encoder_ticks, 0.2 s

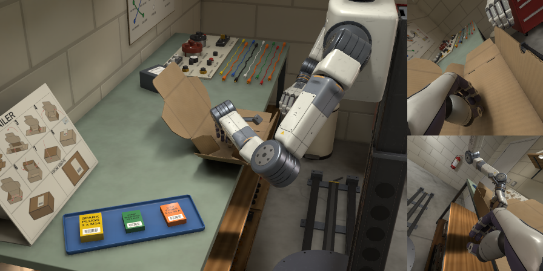R joints 5 88 -73 126 7 19 21, 213 -206 868, 11 40 -91, 26 87 42, 10, tips 15 35 124, 21 59 126, 4 59 125, -12 59 122, -28 62 109. L joints 28 39 -58 110 -111 49 145, 401 31 859, 3 -19 -98, -14 97 -19, 8, tips 16 -36 124, 21 -60 126, 4 -60 125, -13 -61 122, -27 -62 109. Torso joints 775. Base. Camera 100 1541 1704, 22 -85 -47, -97 -26 1
2103,3047,1220,3486,2129,2268,2282,10,15,35,124,21,59,126,4,59,125,-12,59,122,-28,62,109,2363,2497,1393,3299,784,2606,3698,8,16,-36,124,21,-60,126,4,-60,125,-13,-61,122,-27,-62,109,775,0,0,2048

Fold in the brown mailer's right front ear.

2079,3047,1216,3493,2193,2266,2199,10,15,34,125,21,59,126,4,59,125,-12,59,122,-28,62,109,2358,2491,1387,3281,789,2597,3682,12,14,-33,125,21,-60,126,4,-60,125,-13,-60,122,-27,-62,109,774,0,0,2048
